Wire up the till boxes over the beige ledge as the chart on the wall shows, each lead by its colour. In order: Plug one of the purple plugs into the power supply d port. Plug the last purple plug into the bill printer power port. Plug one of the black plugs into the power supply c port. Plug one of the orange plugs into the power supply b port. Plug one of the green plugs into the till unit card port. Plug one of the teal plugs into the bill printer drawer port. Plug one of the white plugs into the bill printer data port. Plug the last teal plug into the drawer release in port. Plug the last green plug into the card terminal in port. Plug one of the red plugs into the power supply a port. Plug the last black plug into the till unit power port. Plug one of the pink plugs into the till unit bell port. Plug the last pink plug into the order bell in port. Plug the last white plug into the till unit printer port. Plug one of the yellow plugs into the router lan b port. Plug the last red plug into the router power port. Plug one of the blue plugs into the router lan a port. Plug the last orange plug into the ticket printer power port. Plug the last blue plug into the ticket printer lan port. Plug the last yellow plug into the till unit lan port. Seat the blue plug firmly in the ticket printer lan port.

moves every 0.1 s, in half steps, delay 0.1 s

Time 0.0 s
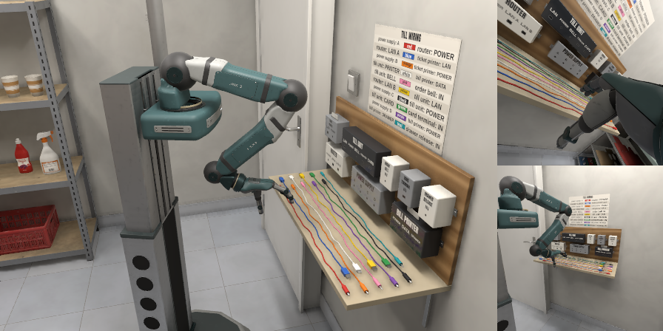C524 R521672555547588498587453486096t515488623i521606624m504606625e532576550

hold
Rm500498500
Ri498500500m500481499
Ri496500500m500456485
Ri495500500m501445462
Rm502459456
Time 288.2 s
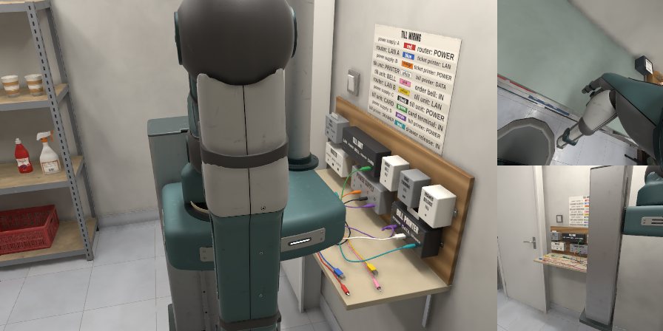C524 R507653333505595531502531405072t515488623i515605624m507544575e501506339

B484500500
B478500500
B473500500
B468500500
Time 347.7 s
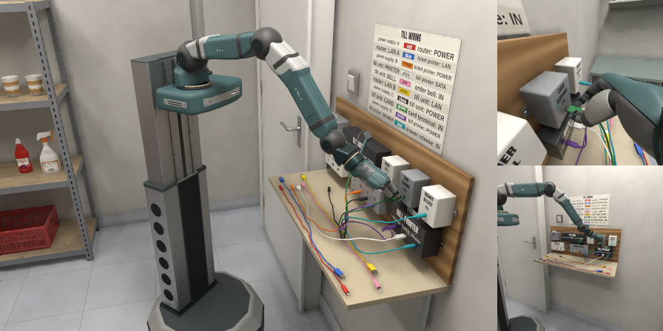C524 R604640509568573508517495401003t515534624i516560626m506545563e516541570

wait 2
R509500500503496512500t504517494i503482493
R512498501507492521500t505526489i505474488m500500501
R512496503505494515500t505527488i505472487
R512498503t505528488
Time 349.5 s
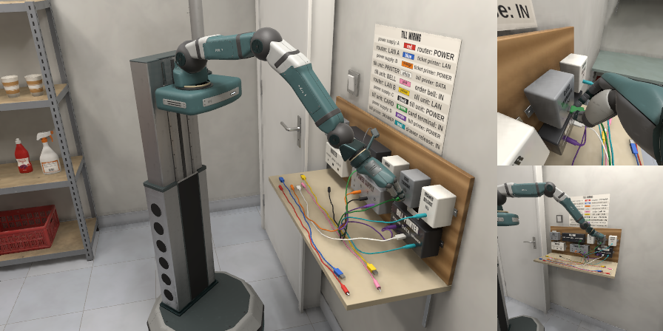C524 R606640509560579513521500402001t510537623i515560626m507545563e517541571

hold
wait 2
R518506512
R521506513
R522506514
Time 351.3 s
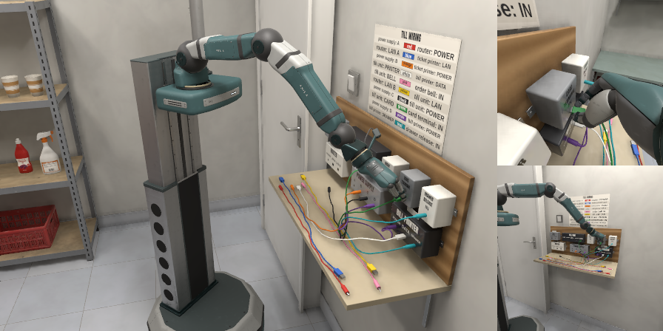C524 R607640509559580513521500402003t509535623i516560626m507545562e517542571

R497502499t505504499i501494498m500499503
R495502498500502500500t504504499m500499503
R492502497m500499503
R491502495i500496499
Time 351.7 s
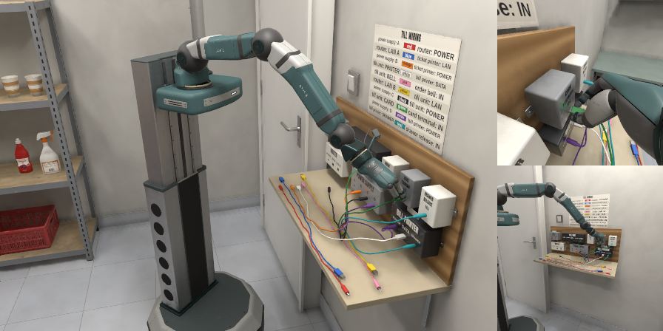C524 R607640509559580513521500402004t511532624i516559626m507544565e516541571

R491500495t502505499m500500502
Rm500500502
Rt501505499
R498500501
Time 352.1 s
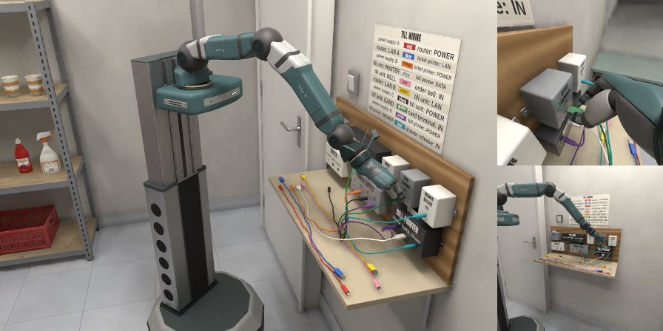C524 R605641508559580512520500402005t513532624i516559626m507544568e516541571

Rm500500501
Rt501504499
hold
hold
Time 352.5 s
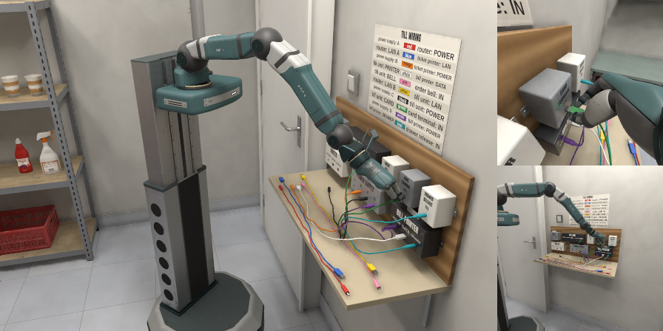C524 R605641508559580512520500402005t513532624i516559626m507544569e516541570

Rt500502500i500499500
R499500503t500499500i500501500
Ri500501500
R499500503t500499500
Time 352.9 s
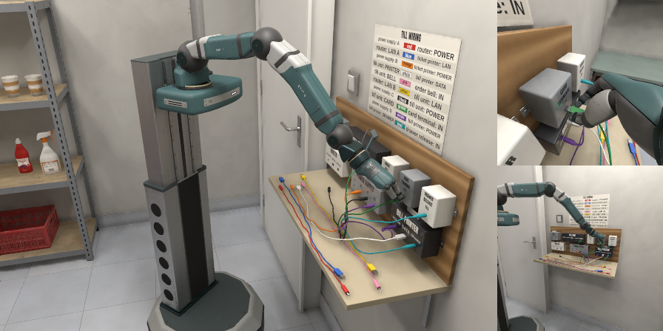C524 R605641508559580512520500402006t513531625i515560626m507544569e516541570

hold
hold
Rt501502500i500502500m500500501
Ri500501500m500500502
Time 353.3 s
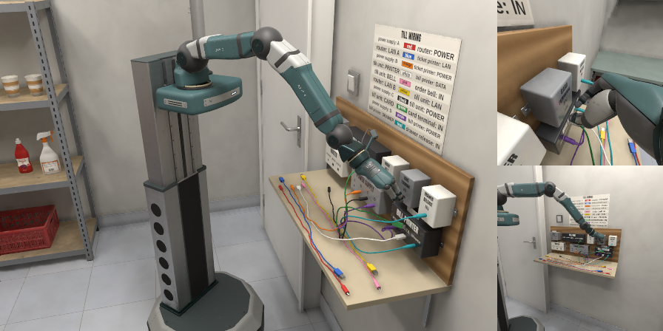C524 R605641509559580512520500402007t513530625i516560626m507544570e516540571

hold
Rt501502500m500500502
Rt501501500m500500502
R496500502495496504500t501499500i500501499m500500502
R488498503488486512500m499500502
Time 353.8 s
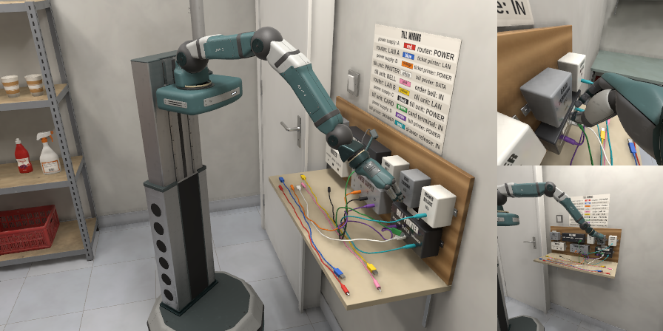C524 R605641509559580512520500402005t514533625i516561626m507544572e516540571

R482494504481480517500
R480492504478478519500m500500501
R480496504478476520500
R483496505478476520500
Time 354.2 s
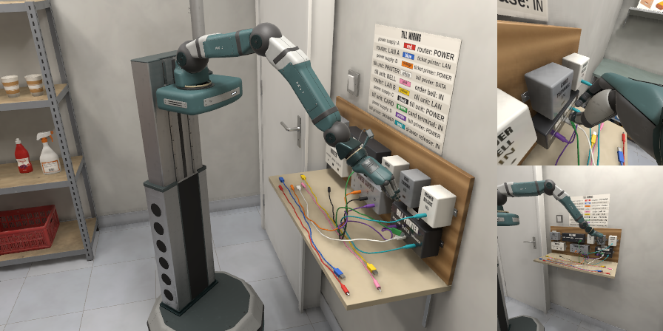C524 R601640509549587509533491406006t515531625i516562625m506544574e515537571

R483496505480476520500
R481496506480478520500
R480494504480476520500
R481496506480476520500
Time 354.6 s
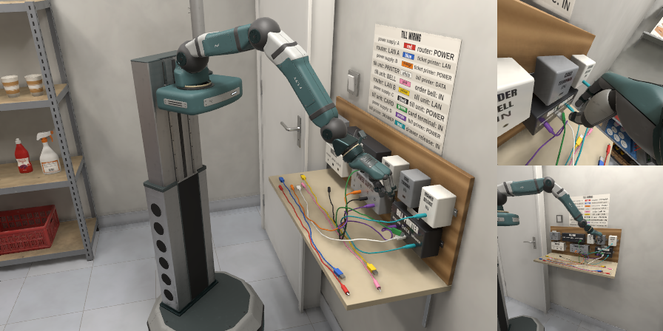C524 R597640510535594502551483416006t515531625i516562625m506544575e514533571

R481496506480476520500
R483496505480476520500
R485498506480476520500
R487500506482476519500
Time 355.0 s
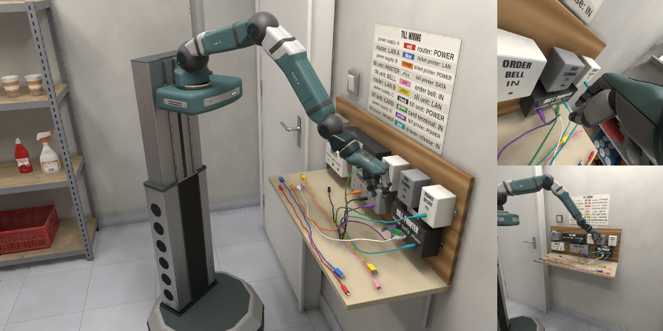C524 R592639511521597492568480429006t515531625i516562625m506544575e513529572

R493500505483476521500
R498504505483474521500
R500506504485474520500
R500506504486474522500
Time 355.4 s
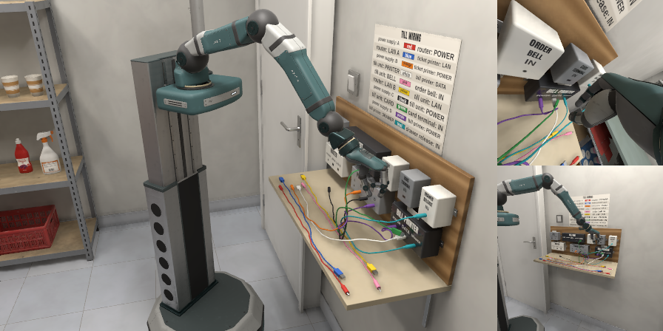C524 R590639511509598481582482446006t515531625i516562625m506544575e513528572

R500504504486474522500
R500504504485474520500
R500504504485474520500
R502504504485474520500
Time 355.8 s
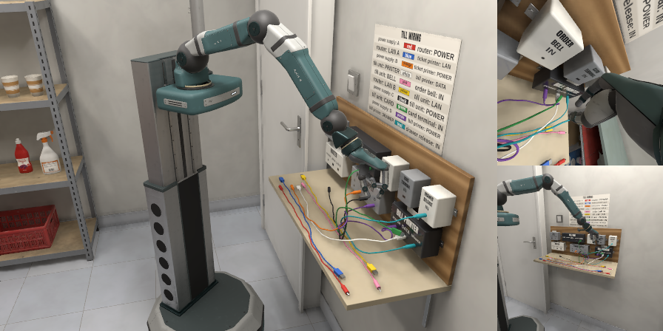C524 R589640512498596471593491465006t515531625i516562625m506544575e514529573

R500506504485474520500
R500506504487474519500
R498506505487472519500
R498506505484472518500
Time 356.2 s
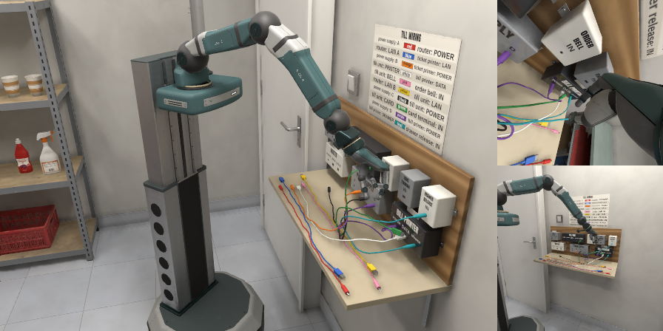C524 R589641512491591459599503485006t515531625i516562625m506544575e515530574

R498506505486472517500
R499506503487472519500
R499506503487472519500
R498506505487472519500
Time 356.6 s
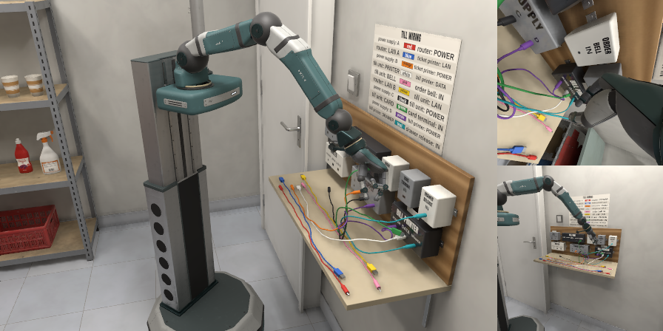C524 R588642513489584447599516505006t515531625i516562625m506544575e516530574

R496506506486472517500
R495506504486472517500
R497508503487470519500
R497506503488470518500
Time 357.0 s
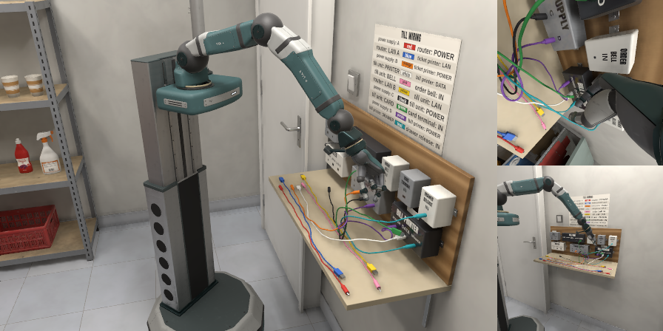C524 R588643513491577436592530524006t515531625i516562625m506544575e516531575

R495506502488472516500
R495506502488470516500
R495506502488470516500
R496506502488470516500
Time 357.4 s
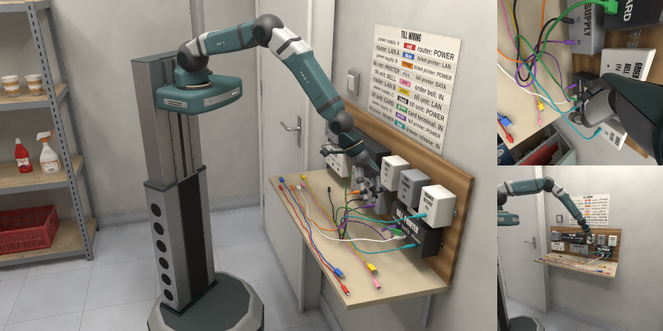C524 R587645514497569428580545540006t515531625i516562625m506544575e517532576

R497508503488470516500
R499508503490470517500
R503512503491470519500
R508516503493470518500
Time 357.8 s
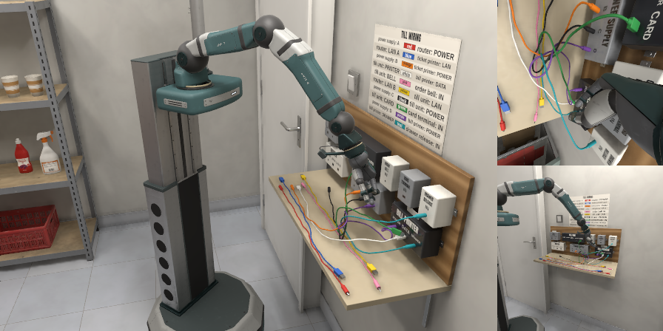C524 R587646514506563422563558551006t515531625i516562625m506544575e518533576

R512520503496470519500
R517520503496470519500
R519524503497470519500
R519524503498470521500
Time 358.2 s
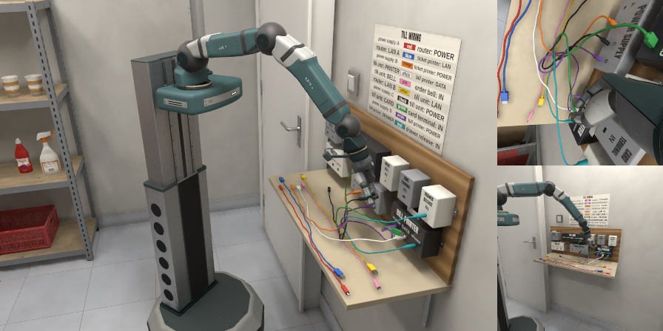C524 R590650515515561422541568561006t515531625i516562625m506544575e520539576

R519522503498468521500
R519522503499468518500
R516518502499476513500
R509510500501488506500
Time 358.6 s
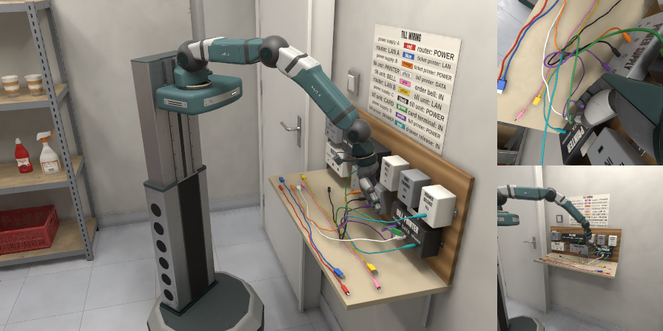C524 R595655516524563426515573567006t515531625i516562625m506544575e522549576

hold
R500500500500500500500
hold
hold
R491482500
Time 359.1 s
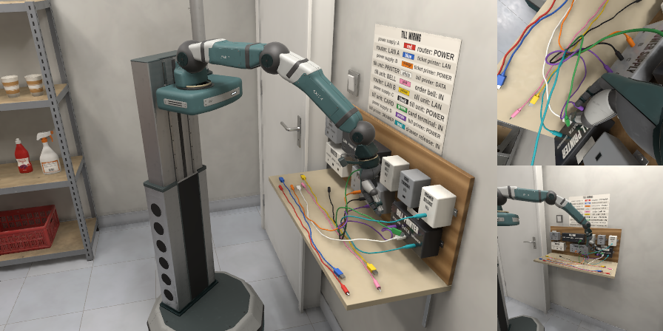C524 R596656516526563427509573567006t515531625i516562625m506544575e522552576

R483460501
R477440512
R472430530
R473430552500496500500
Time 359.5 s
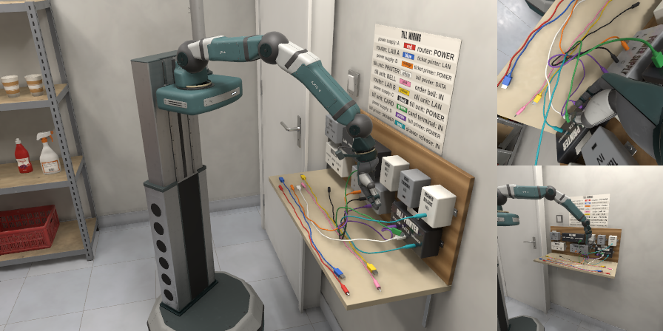C524 R593649517526563427509574567006t515531625i516562625m506544575e521542577

R475438568501492502500
R477452580501490502500
R475464586501490502500
R474476590500490500500
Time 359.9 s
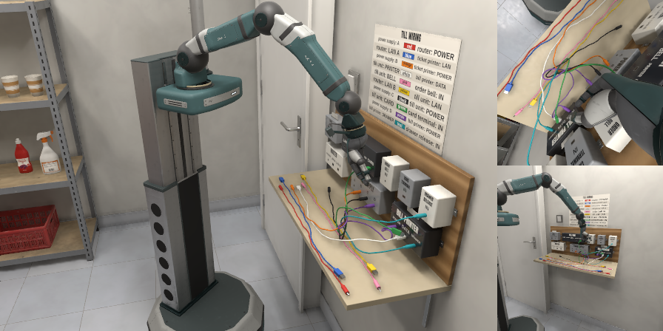C524 R587635533530563429505574567006t515531625i516562625m506544575e517518586

R476484594500488500500
R474492595501486502500
R474500595501486502500
R474510595501486502500
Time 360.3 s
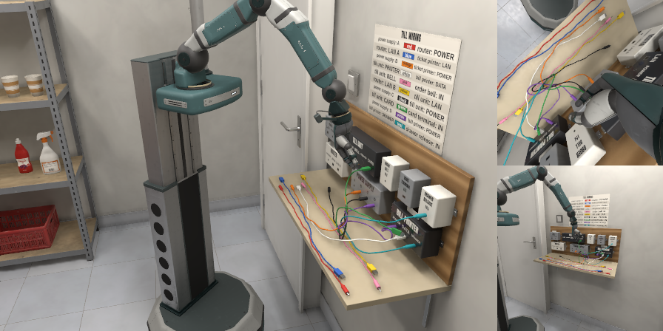C524 R582632550536563431500574568006t515531625i516562625m506544575e515509593

R476518594500484500500
R477530591500484500500
R477540587500484500500
R478554580501486502500
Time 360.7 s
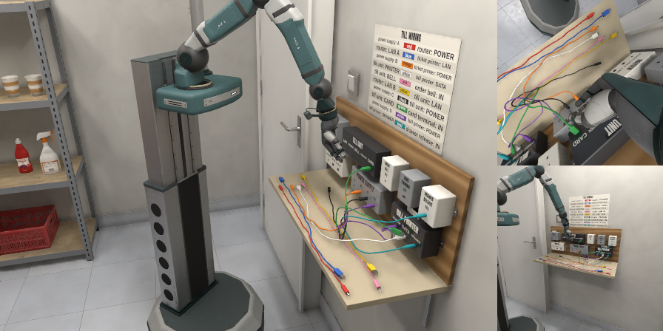C524 R576636570544563436492574567006t515531625i516562625m506544575e515505601

R482562573501486502500
R484566566500486500500
R484560557500488500500
R490536537
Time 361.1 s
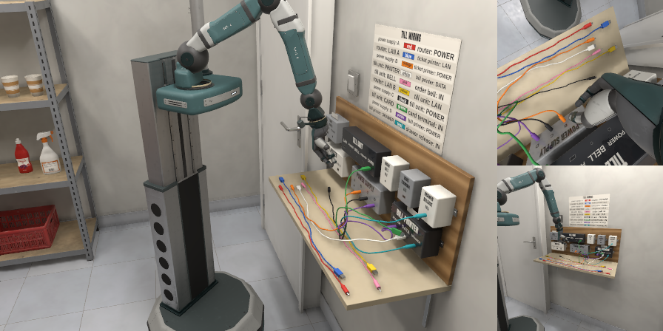C524 R572648586550563441485574566006t515531625i516562625m506544575e521511607

R498512514
hold
hold
R501500502
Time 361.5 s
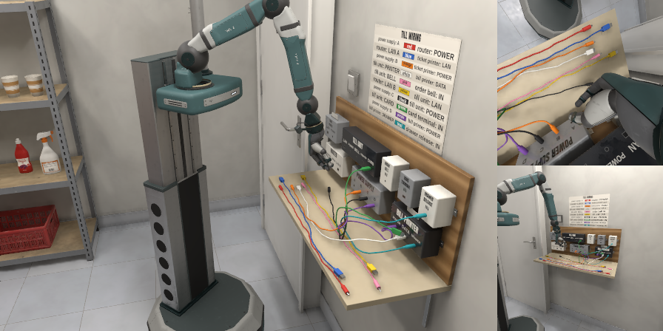C524 R571653590552564443483573566006t515531625i516562625m506544575e524514609

hold
R501500502
hold
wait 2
B500500494
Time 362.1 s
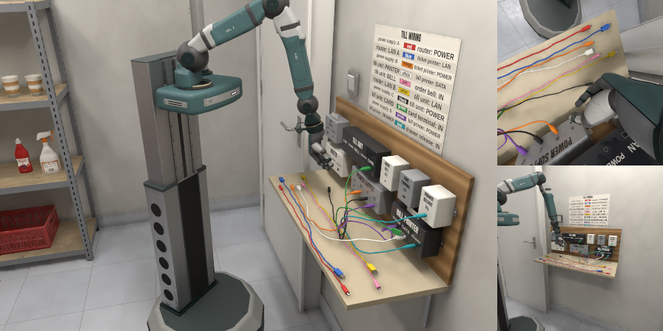C524 R571653591552564443483573566006t515531625i516562625m506544575e524514609

B500500483
R500500500 B500500469
R499500498 B500500458
B500500448
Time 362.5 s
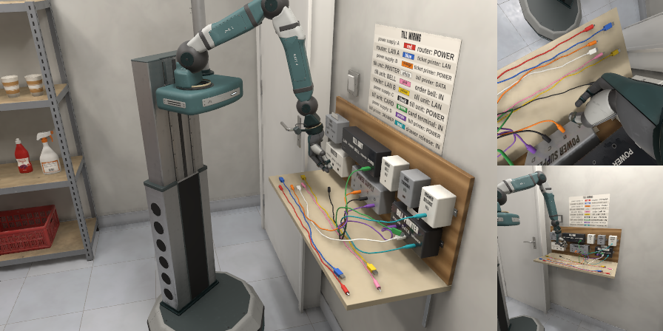C524 R568653583548564440487573567006t515531625i516562625m506544575e522514603

R499500498 B500500440
B500500433
R499500498 B500500427
B500500423
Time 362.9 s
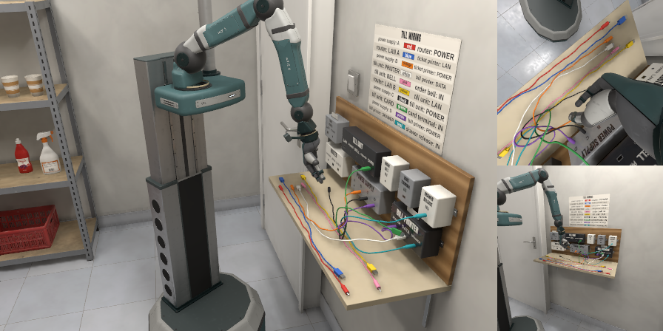C524 R559653563538564433498573568006t515531625i516562625m506544575e517514591

B500500422
B500500423
B500500426
B500500431
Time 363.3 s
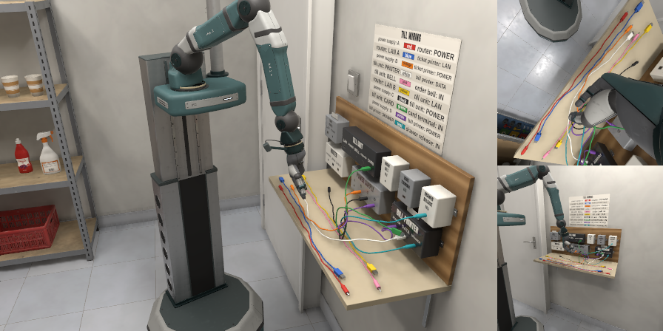C524 R539653537521564426513573567006t515531625i516562625m506544575e505514574

B500500438
B500500446
B500500455
B500500466
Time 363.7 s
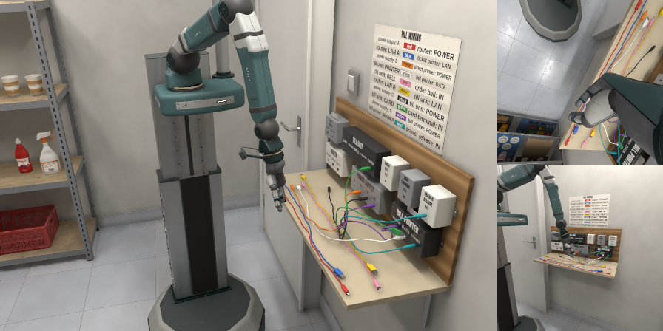C524 R519653520507564423526573563006t515531625i516562625m506544575e493514563

R501500502 B500500479
B501500491
R501498502 B507500499
B519500501
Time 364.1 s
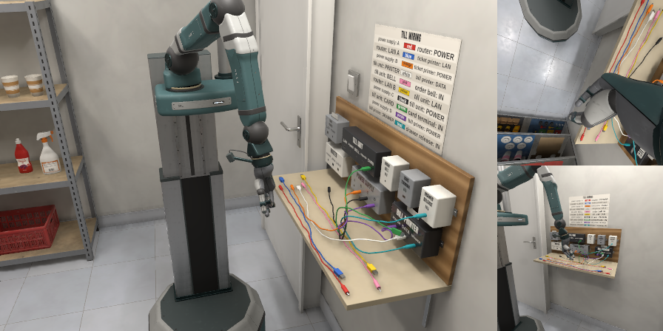C524 R511653514501564423530573561006t515531625i516562625m506544575e488514559

R500502496500500500500 B534500501
B547500501
B555500501
B559500500
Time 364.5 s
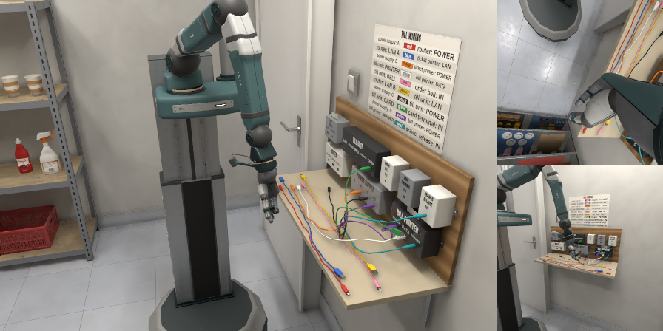C524 R514653502502563423530574561006t515531625i516562625m506544575e491514547

B559500500
B554500500
B546500500
B535500500
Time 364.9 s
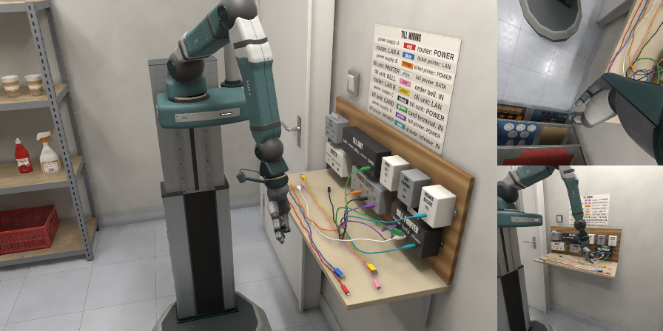C524 R520653477501564423530573561006t515531625i516562625m506544575e497514522

B521500501
hold
hold
hold
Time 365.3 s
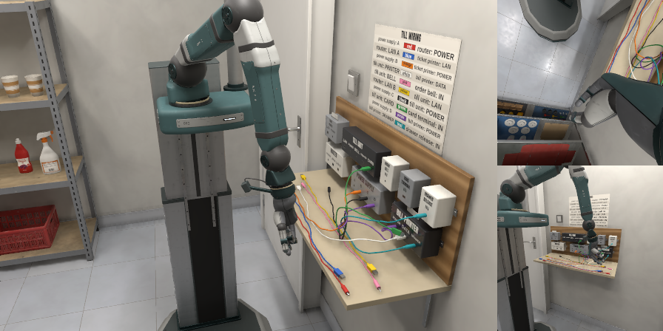C524 R523653468502564423530573561006t515531625i516562625m506544575e499514513

R500500500
hold
hold
hold
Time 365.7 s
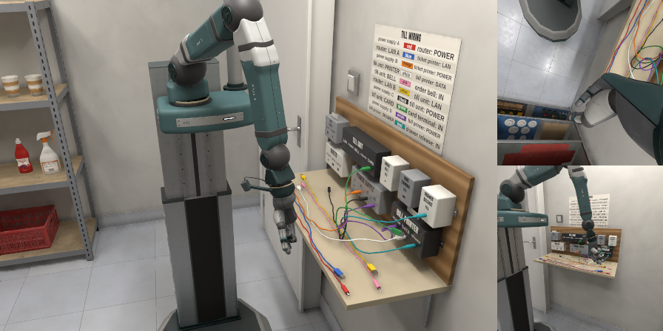C524 R523653468502564423530573561006t515531625i516562625m506544575e499514513

R528494523499496498500
R557490545501490497500
R574488559501488497500
R581488565503486497500
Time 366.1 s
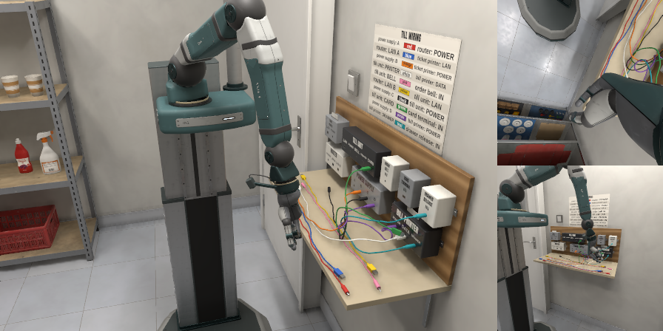C524 R529652472505564423529573562006t515531625i516562625m506544575e502513516

R582486566503486497500
R584484566503488497500
R584486566503488497500
R585488567503486497500
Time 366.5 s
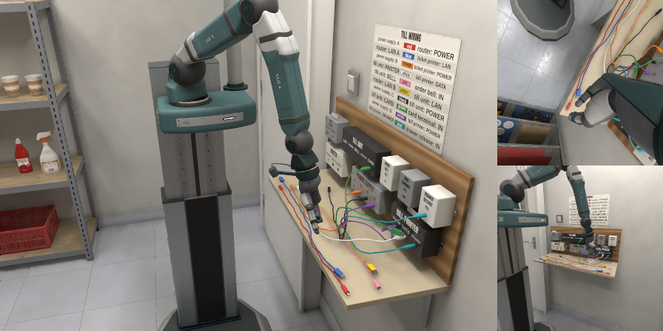C524 R548649488515565425524571566006t515531625i516562625m506544575e512511529

R585486567503488497500
R584488566503490497500
R588492561503490497500
R591500558503492497500
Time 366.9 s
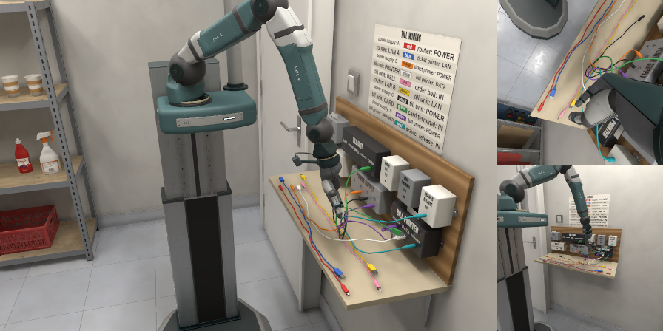C524 R564646500521566428520569569006t515531625i516562625m506544575e517511537

R593506553505496496500
R593514546505498496500
R585524539
R574534533503500497500
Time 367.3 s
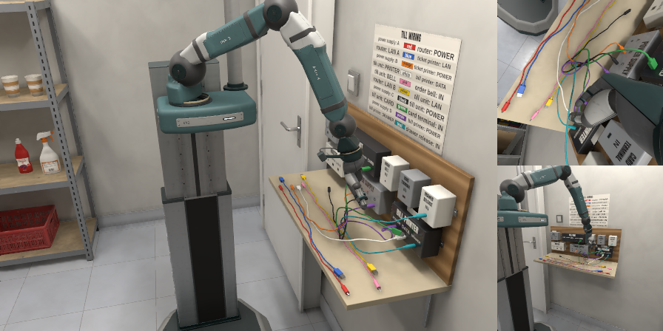C524 R584648511525567430519567572006t515531625i516562625m506544575e525517544

R551538521
R527536512499498498500
R511522504
hold
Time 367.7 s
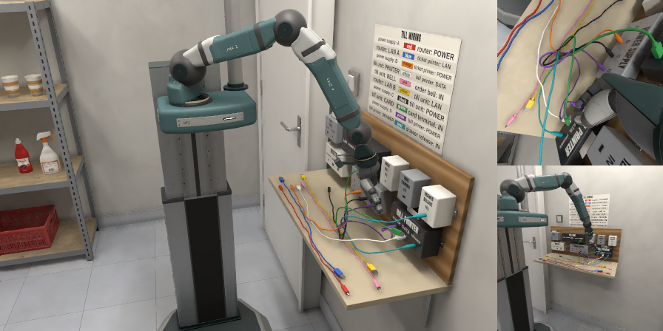C524 R596656516527568432520566573006t515531625i516562625m506544575e530528547

hold
R499498503500500500500
R500500500
R505504491
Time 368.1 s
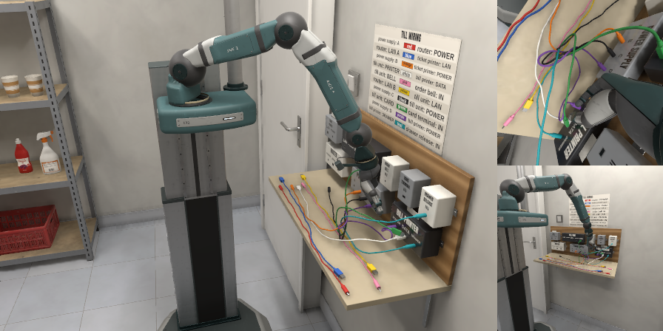C524 R596656516527568432519566573006t515531625i516562625m506544575e531529547

R508508483501500502500
R509510481
R509512481501500502500
R512512482501500502500
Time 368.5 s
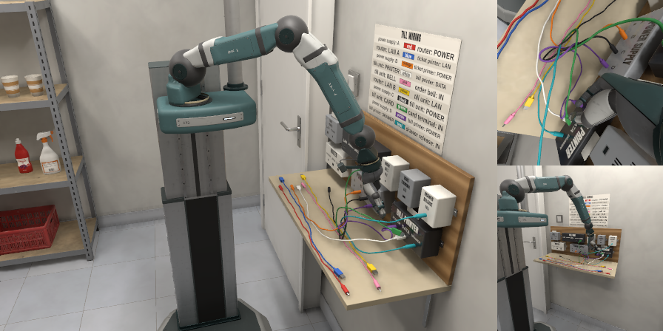C524 R598658513526568432519566573006t515531625i516562625m506544575e531532545

R512510482501500502500
R510512483
R511514484500500500500
R511516486
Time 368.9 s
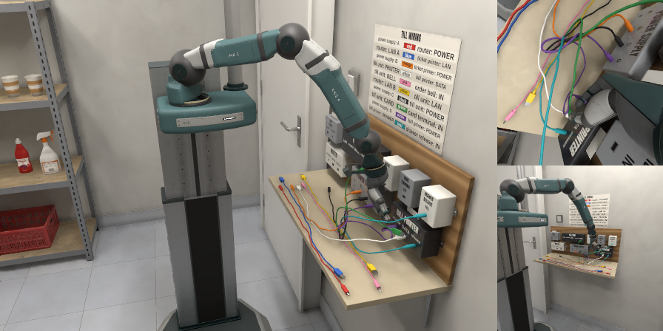C524 R600660509525568431518566573006t515531625i516562625m506544575e532536544

R512514488500502500500
R510514489
R509510491
R507508495
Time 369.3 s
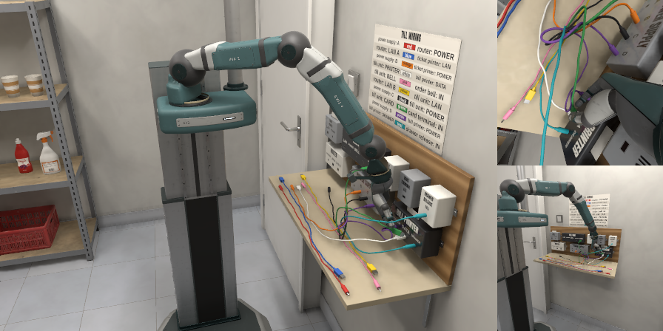C524 R603664506524569431518566573006t515531625i516562625m506544575e533543542

R505506496
R503504497
hold
hold
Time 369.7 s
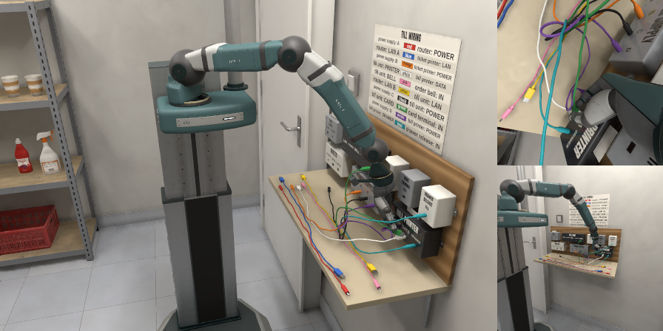C524 R604665506524568431519566572006t515531625i516562625m506544575e533544542

hold
hold
hold
R498500501
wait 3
Rt500506500i500497501
hold
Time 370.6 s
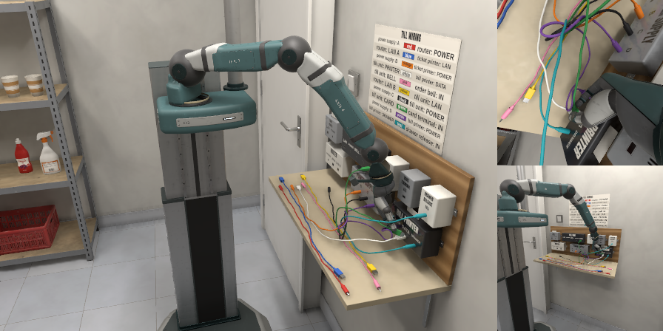C524 R604665506524568431519566572006t515532625i516562625m506544575e533544542

Rt500506500i500495500
Rt500506500i501493500
Rt500502499i500496499
Rt501505498i501493498m500500498
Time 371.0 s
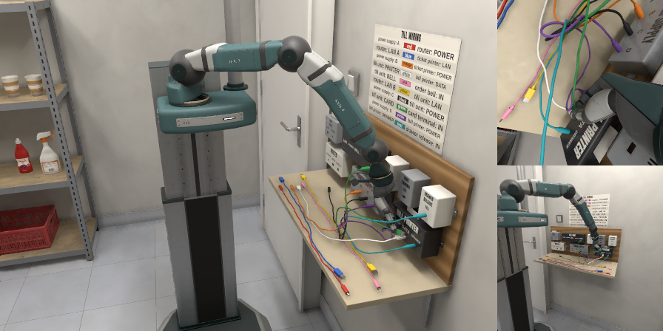C524 R604665506524568431519566572000t515537625i516558627m506544575e533544542

Rt501506498i501494497m500500497
Rt501508498i501493498m500500497
Rm500500497
Rt501507498m500500497
